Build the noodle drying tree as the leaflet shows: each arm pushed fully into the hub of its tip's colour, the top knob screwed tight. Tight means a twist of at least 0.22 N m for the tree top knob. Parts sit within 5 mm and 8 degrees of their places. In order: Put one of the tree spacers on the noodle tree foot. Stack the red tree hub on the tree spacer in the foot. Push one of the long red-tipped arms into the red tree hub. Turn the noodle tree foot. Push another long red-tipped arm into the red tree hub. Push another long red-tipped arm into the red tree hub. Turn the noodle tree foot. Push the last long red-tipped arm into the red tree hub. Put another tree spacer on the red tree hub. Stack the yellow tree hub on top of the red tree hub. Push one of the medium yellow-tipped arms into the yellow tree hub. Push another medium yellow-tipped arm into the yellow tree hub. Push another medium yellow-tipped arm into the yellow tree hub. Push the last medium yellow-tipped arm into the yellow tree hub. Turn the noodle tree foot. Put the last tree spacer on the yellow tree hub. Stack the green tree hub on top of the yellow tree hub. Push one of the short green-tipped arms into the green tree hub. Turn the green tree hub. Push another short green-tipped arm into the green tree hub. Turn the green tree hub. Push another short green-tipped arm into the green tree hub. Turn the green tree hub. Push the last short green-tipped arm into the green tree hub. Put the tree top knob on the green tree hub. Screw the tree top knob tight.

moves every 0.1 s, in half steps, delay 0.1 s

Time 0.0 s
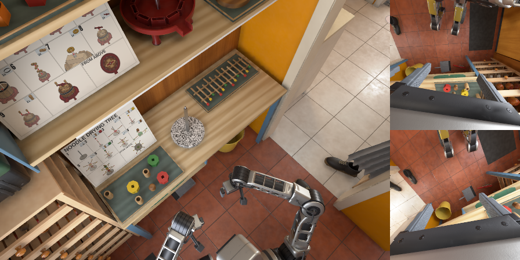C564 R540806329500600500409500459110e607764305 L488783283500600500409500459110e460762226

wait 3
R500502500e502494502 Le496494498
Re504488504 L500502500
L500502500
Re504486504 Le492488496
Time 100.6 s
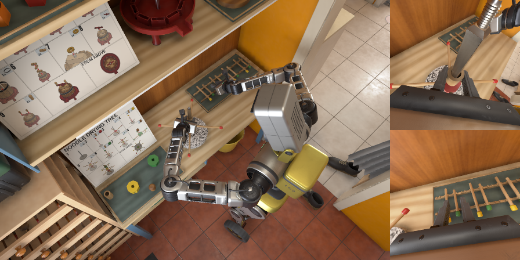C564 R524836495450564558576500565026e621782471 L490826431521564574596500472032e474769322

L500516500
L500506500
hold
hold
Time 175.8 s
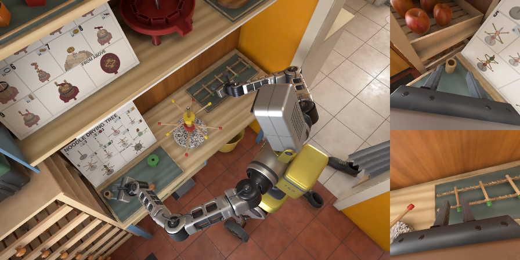C564 R525835491450564558576500566026e622786470 L392841336424565509512500599056e480773285

L482518497500494502500
L490508500
L496506500
hold
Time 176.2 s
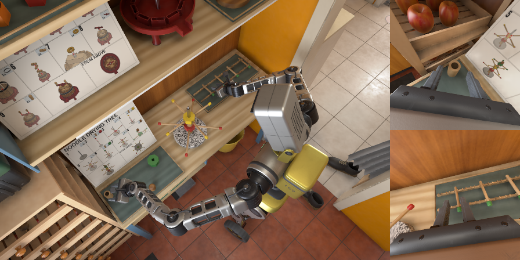C564 R525835491450564558576500566026e622786470 L388845336423564506507500600056e479776290

hold
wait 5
L500498500
hold
hold
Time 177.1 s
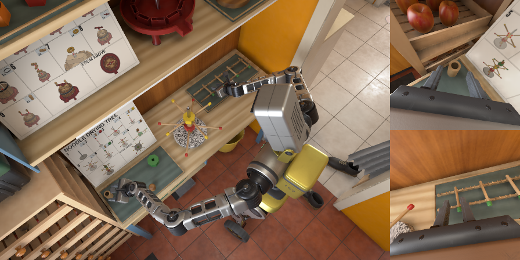C564 R525835491450564558576500566026e622786470 L388845335423564506507500600056e479776291

L498500500
L494508500
L486516501
L478526501
L472534503e494516544
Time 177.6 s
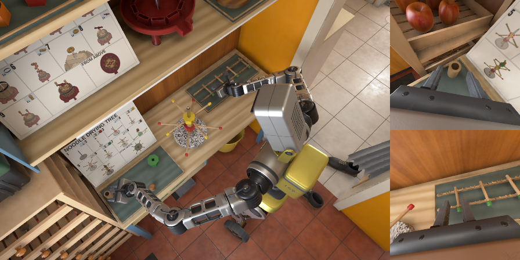C564 R525835491450564558576500566026e622786470 L386847335423564506507500600056e478779294

L472534501
L474526501
L484520501
L490512502
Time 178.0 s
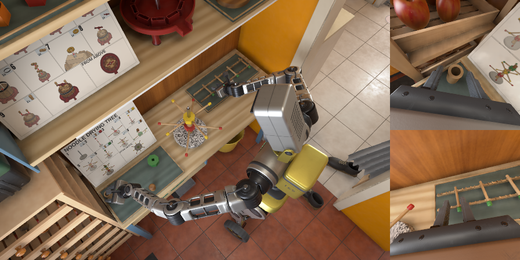C564 R525835491450564558576500566026e622786470 L380854336423564506507500600056e477783304

L494504500
hold
hold
L500500500500500500460
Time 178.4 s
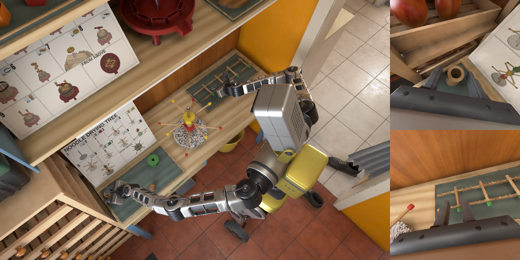C564 R525835491450564558576500566026e622786470 L379855336423564506507500600056e478784305

L500500500500500500460
L500500500500500500460
L500500500500500500490
L500500500500500500490
L500500500500500500490
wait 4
L500488500
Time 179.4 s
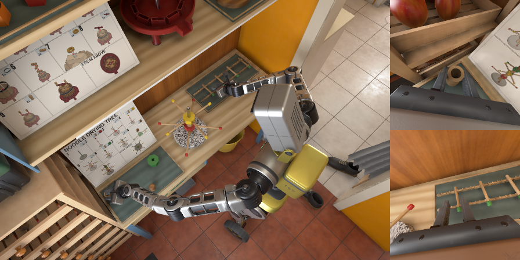C564 R525835491450564558576500566026e622786470 L379855336423564506507500600032e477784305

L502474500
L508452506500504500500
L517436513500510500500
L531420527500518500500
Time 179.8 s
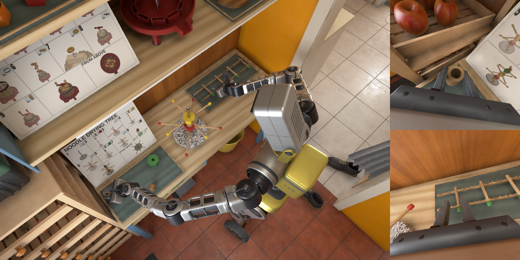C564 R525835491450564558576500566026e622786470 L381847337423564507510500600032e477780301

L548414540500524500500
L562412549500532498500
L571412557500538498500e515452443
L577416561498540496500e516456453
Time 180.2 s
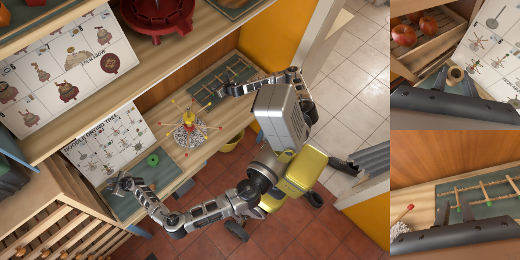C564 R525835491450564558576500566026e622786470 L392829346427564522529501596032e479769287

L583420562496540494500e514464463
L589426566494544490500
L591432568489546486500
L593436568487546485500
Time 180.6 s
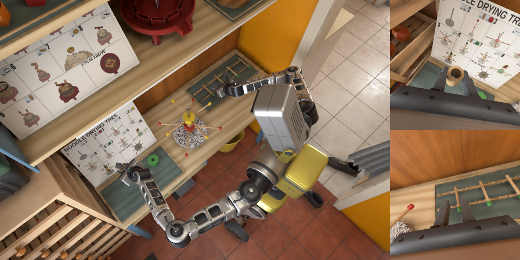C564 R525835491450564558576500566026e622786470 L413810361443570542561502579032e482760278

L595436568489546484500
L599438569493548488500
L599440571500550494500e495480512
L600440573508550500500e496480510
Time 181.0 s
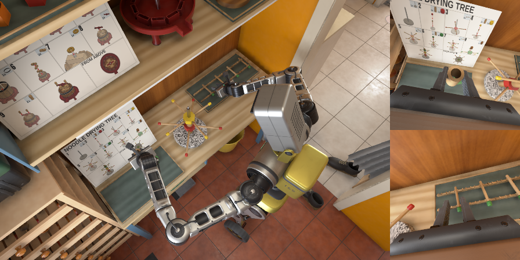C564 R525835491450564558576500565026e622786470 L434796376465576555585500553032e481756280

L600442575516550503500
L602448575518550505500
L604452575518550505500
L607460573514552503500
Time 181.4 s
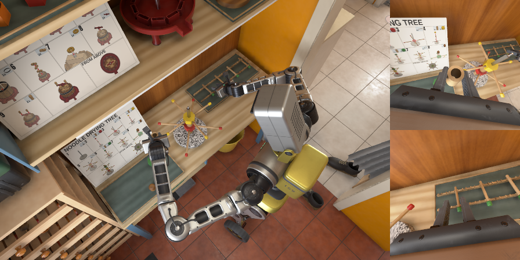C564 R525835491450564558576500566026e622786470 L453786390484569571597499523032e481754282

L607470571510552502500
L601480567506548500500
L589488558502544500500e483494557
L562492539502532500500
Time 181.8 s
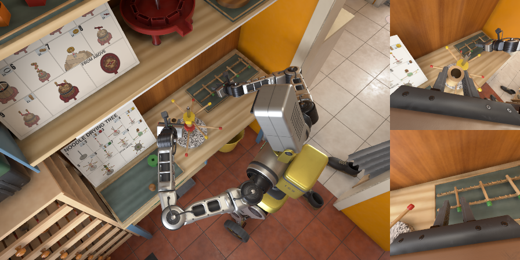C564 R525835491450564558576500565026e622786470 L476780406511564576599500486032e477754291

L537496522500518500500
L521500511500508500500
L510500506500504500500
hold
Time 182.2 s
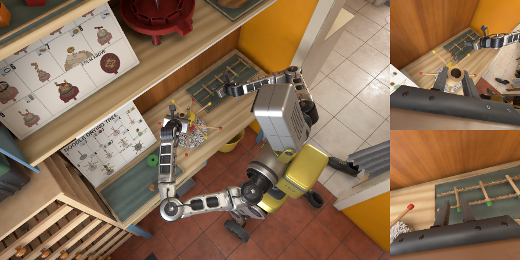C564 R525835491450564558576500566026e622786470 L483779410520564574596500473032e475753298

hold
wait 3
L505500516
L510500534
L515500557
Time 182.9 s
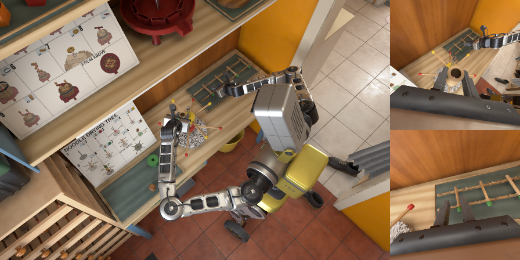C564 R525835491450564558576500566026e622786470 L484779413521564574596500472032e474753302

L519500571
L519502569
L517502557
L512504537
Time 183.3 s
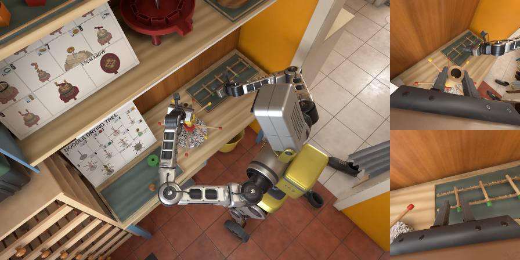C564 R525835491450564558576500565026e622786470 L487779426521564573596500472032e474752313

L505510520
L500516508
L500522502e500504500
L502524500e500502498
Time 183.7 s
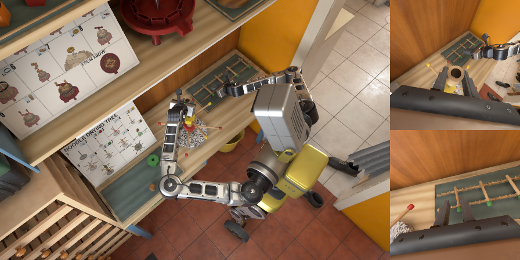C564 R525835491450564558576500566026e622786470 L489781431521564574596500473032e474753319

L500522500
L500518500
L498514500
hold
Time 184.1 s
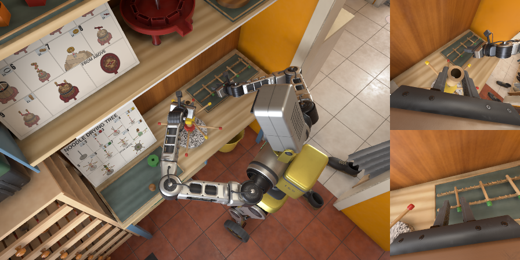C564 R525835491450564558576500566026e622786470 L489786431521564574596500472032e474754319

hold
hold
L500510498
L500522498
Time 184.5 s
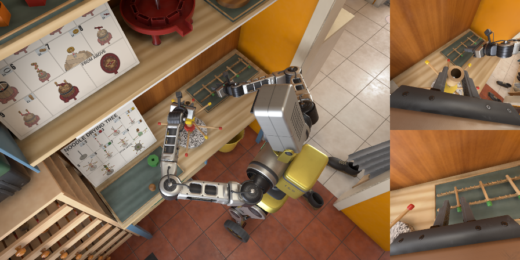C564 R525835491450564558576500566026e622786470 L489788431521564574596500473032e474754319

L500540500
L500552500
L500558500
L500556500
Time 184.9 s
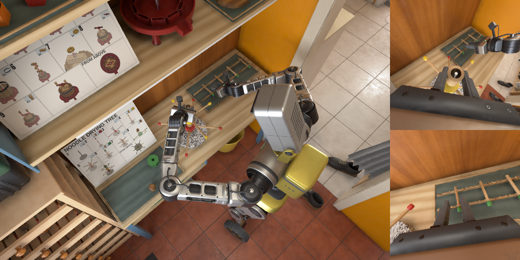C564 R525835491450564558576500566026e622786470 L489798431521564574596500472032e473759319

L500548500
L500536500
L500522500
L500510500
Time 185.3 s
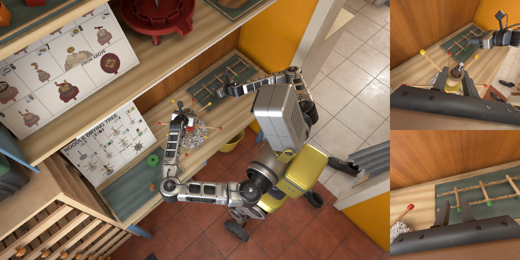C564 R525835491450564558576500566026e622786470 L489806431521564574596500472032e474763319

L500504500
hold
hold
L500502500500500500523
hold
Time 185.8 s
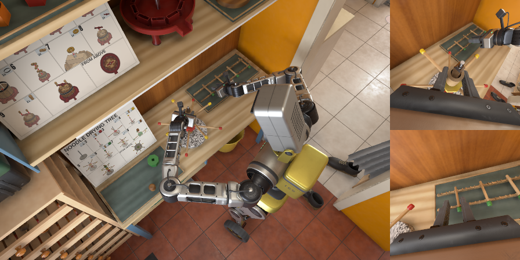C564 R525835491450564558576500566026e622786470 L489807431521564574596500472033e474763319

hold
hold
L500496496
L495492486
L489488468
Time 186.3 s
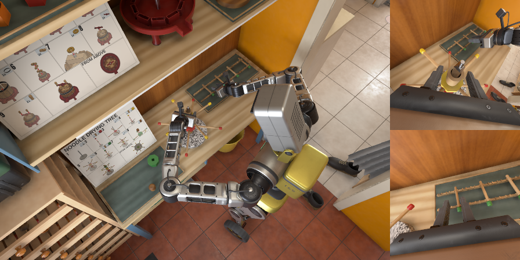C564 R525835491450564558576500566026e622786470 L489807431521564574596500472055e474763319

L480484449500498500500
L469486433500496500500
L454496424500490500500e506494422
L440516421500486498500e510498421
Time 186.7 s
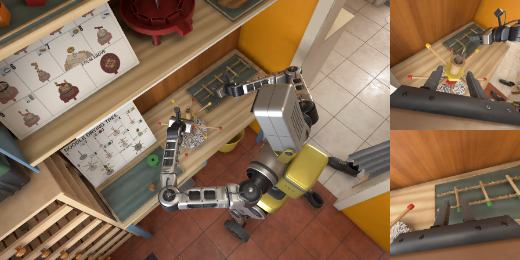C564 R525835491450564558576500566026e622786470 L484804421519564574597501474055e474763308

L430534421500482500500e516510423
L424548421500478500500e519520431
L424558423500478500500e521518437
L424566425500478500500e520516449
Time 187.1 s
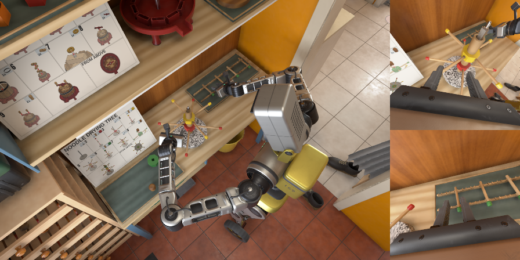C564 R525835491450564558576500566026e622786470 L470810403509564576599500487055e477764291

L427568429498478500500
L429572429498478500500
L431576431500480500500
L435580437500482500522
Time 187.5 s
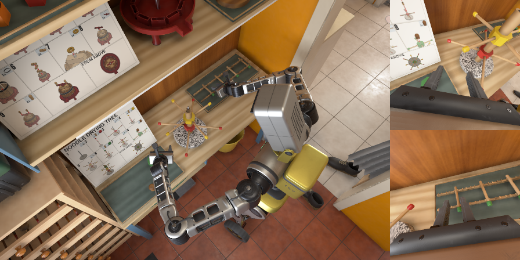C564 R525835491450564558576500566026e622786470 L452827385496564576600500506055e482770280

L442580449500482500500
L450574466500486500500
L463566488500490500500
L478550501
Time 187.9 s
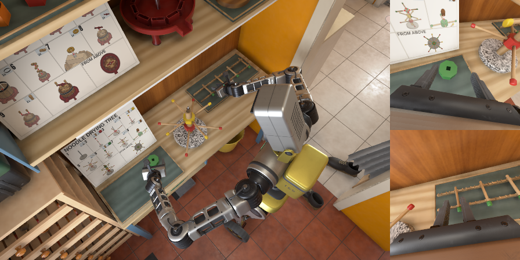C564 R525835491450564558576500566026e622786470 L441842376488564576599500516077e483775279

L490530508
L496516510
L498508508
hold
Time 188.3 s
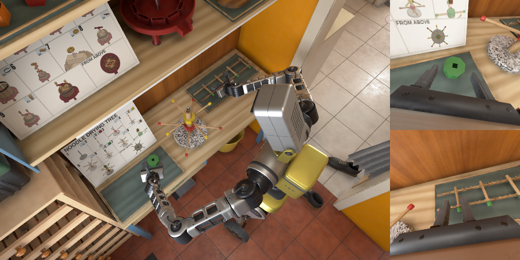C564 R525835491450564558576500566026e622786470 L438850377486564576598500518077e483780283

hold
L500500500
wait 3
L500508506
L499516514500498500500
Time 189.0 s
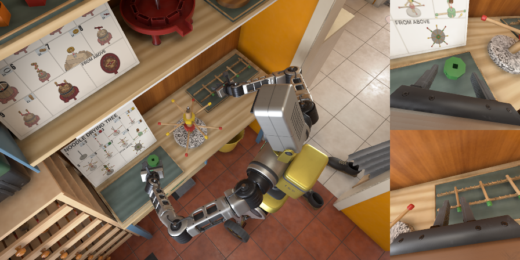C564 R525835491450564558576500566026e622786470 L438850377486564575598500518077e483781284

L497524522
L495530526
L495532526
L497526522
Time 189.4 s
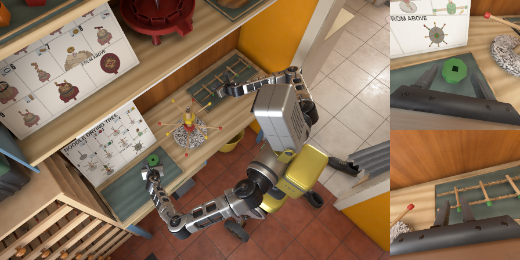C564 R525835491450564558576500566026e622786470 L438855382485564575598500519077e482785289

L497518516
L498512508
L498506504
hold
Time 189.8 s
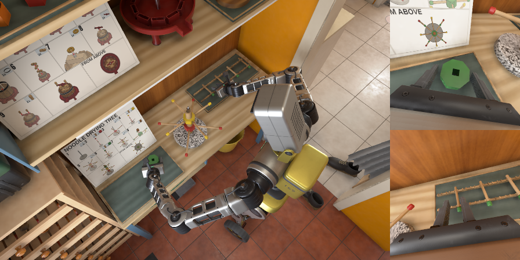C564 R525835491450564558576500566026e622786470 L437860385485564575598500519077e482788293

hold
L500500500498500500460
L500500500500500500460
L500498500500500500460
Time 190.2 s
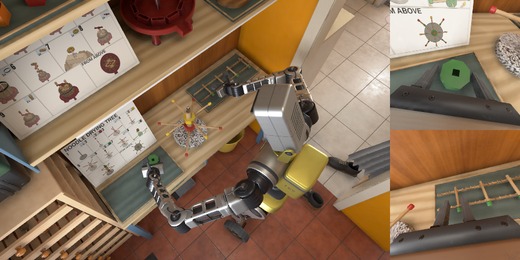C564 R525835491450564558576500566026e622786470 L437860386485564575598500519059e482788294

L500500498500500500490
L500500500500500502490
L500502500500500500490
hold
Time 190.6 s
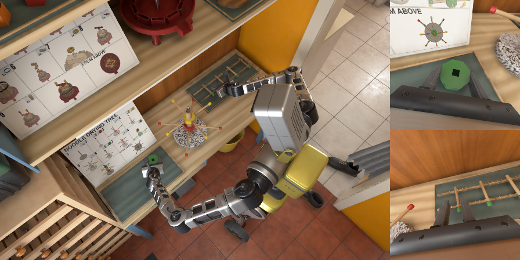C564 R525835491450564558576500566026e622786470 L437860385485564575598500519059e482788294

L500500500500500500500
hold
hold
hold
L500488500
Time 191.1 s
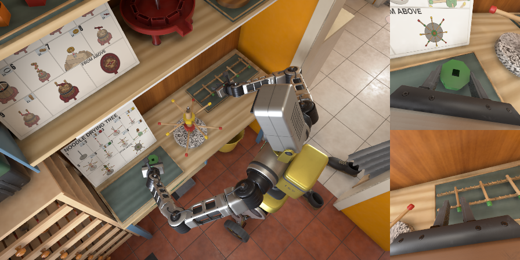C564 R525835491450564558576500566026e622786470 L437860385485564575598500519059e482788294

L502474502
L504454504500504500500
L508434508500508500500
L515416515500516500500
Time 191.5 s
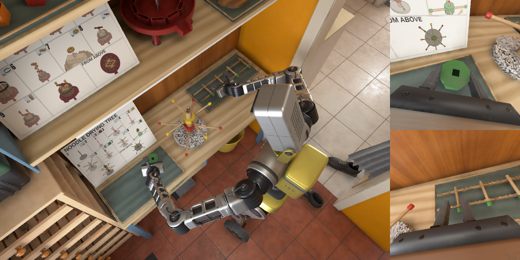C564 R525835491450564558576500566026e622786470 L437854386486564575598500518059e481784292

L525404523500524500500
L536398532500532500500e490458500
L542396538500538500500e487460515
L546396542500544498500
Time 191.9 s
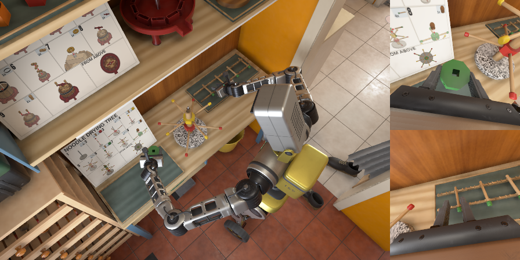C564 R525835491450564558576500566026e622786470 L444831392501564576600501498059e478773291

L548398542500546498500
L550400544500548500500
L552400544500548500500
L552402544500550500500
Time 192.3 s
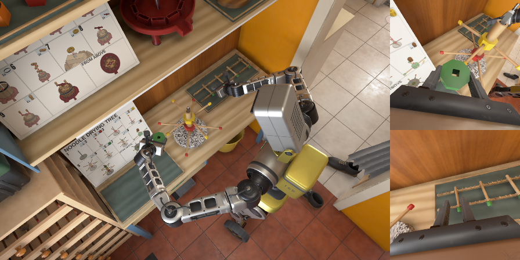C564 R525835491450564558576500566026e622786470 L453812400525565572595500468059e475769298

L552406544500552500500
L552418542500550500500
L548432538500544498500
L533452526500530498500
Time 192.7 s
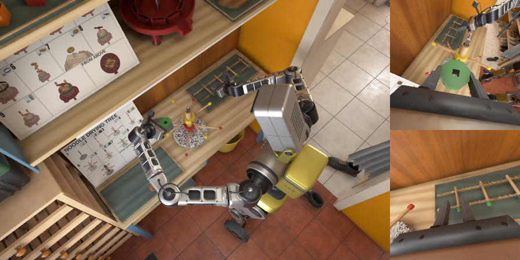C564 R525835491450564558576500565026e622786470 L465790410552565556573500431059e474761320

L519472515500518500500
L510486508502510500500
L506494504502506500500
L502498502
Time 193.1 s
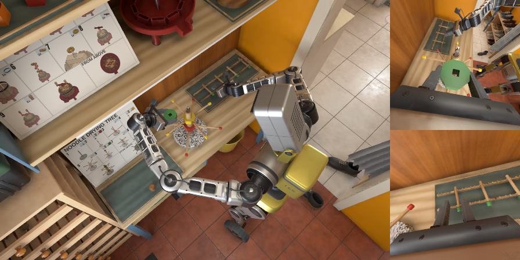C564 R525835491450564558576500566026e622786470 L469784413559564549563500423059e474759326

hold
hold
hold
hold
L510500510
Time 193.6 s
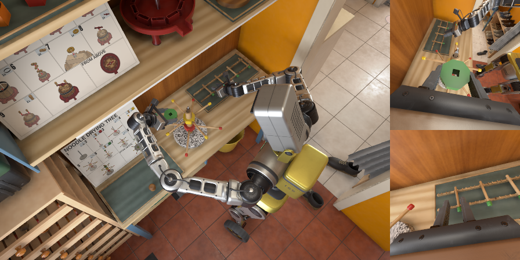C564 R525835491450564558576500566026e622786470 L469784414560564548563500422059e474759326

L525500521
L544502534
L554502544e503494520
L558502547
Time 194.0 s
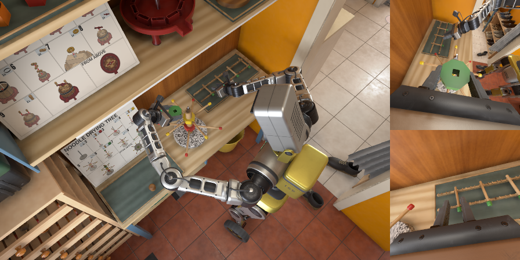C564 R525835491450564558576500566026e622786470 L476784419560564548563500422059e475759328

L556500545
L546500536
L535500526500500500500
L521500517
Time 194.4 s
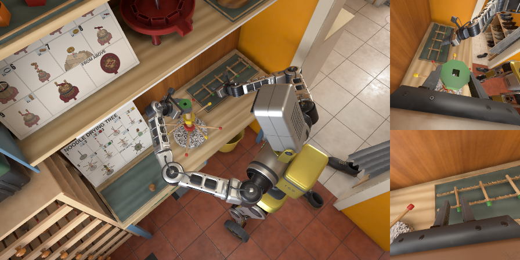C564 R525835491450564558576500566026e622786470 L487784428560564548563500422059e476758333

L510502510
L504508504
L502514500
L500518500
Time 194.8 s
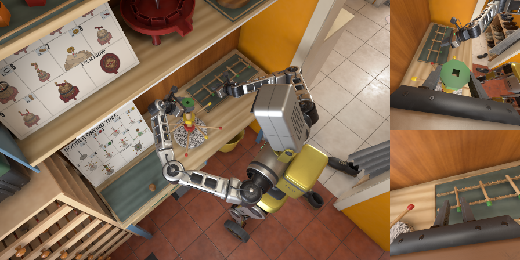C564 R525835491450564558576500566026e622786470 L490786430560564548563500422059e476759335

L498520500
L500522500
L500522498
L500516498
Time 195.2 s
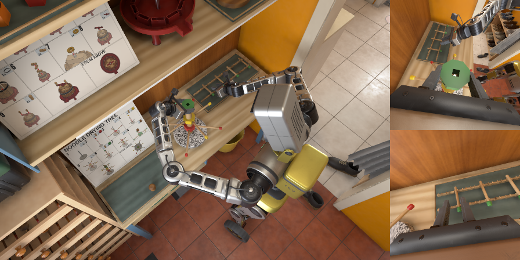C564 R525835491450564558576500566026e622786470 L490790430560564548563500422059e476761335

L498510500
hold
L500502500
hold
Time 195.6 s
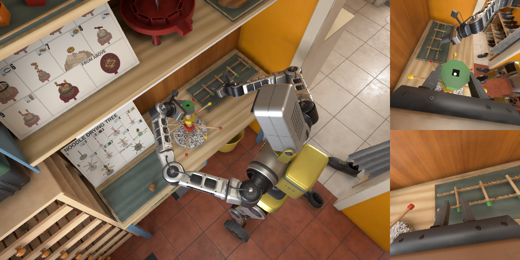C564 R525835491450564558576500566026e622786470 L490792430560564548563500422059e476762334

hold
L500502500
L500506500
L500512500
L498518500
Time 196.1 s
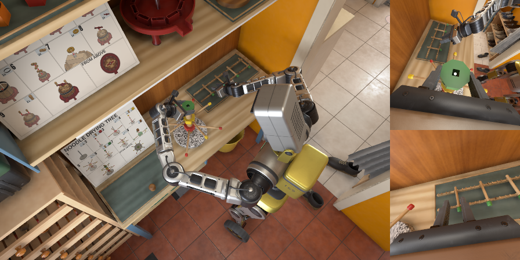C564 R525835491450564558576500566026e622786470 L490793430560564548563500422059e476763334

L498520500
L500520500
L500516500
L500510500
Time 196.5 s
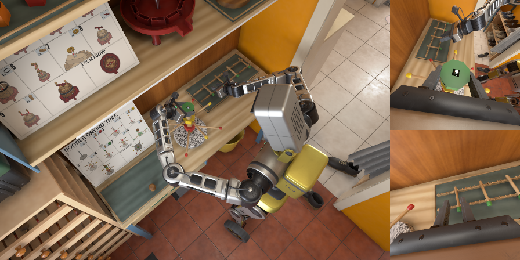C564 R525835491450564558576500566026e622786470 L490797430560564548563500422059e476765334

hold
hold
R500498500 L500500500
hold
hold
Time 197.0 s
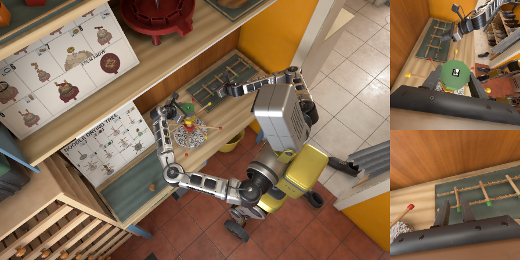C564 R525835491450564558576500566026e623786470 L490798430560564548563500422059e476765334

hold
R500512500 L500500500500500500519
R500526500 L498500500
R500536500 L492498494
